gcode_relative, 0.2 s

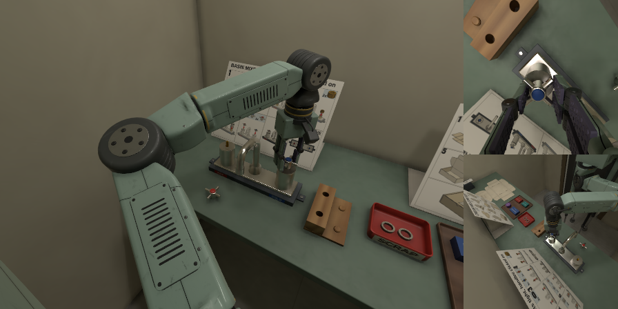R 698 148 127, 0 0 -100, -71 71 0, 36. Base. Head 31 40. Camera 229 44 523, 66 40 -64, 52 -86 0

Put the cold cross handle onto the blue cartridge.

G91 G1 X-0.1 Y-0.1 Z-4.9 A0.0 B0.0 C0.0 S22.2
